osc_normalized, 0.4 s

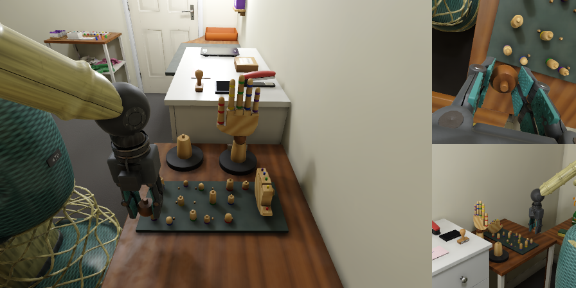R 531 -202 106, 1 -1 -100, 100 0 1, 38. Base. Camera 674 -526 506, 2 81 -58, 100 -1 2

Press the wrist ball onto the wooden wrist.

[0.121, 0.608, 0.204, 0.000, 0.000, 0.000, 0.50, 0.000, 0.000, 0.000]
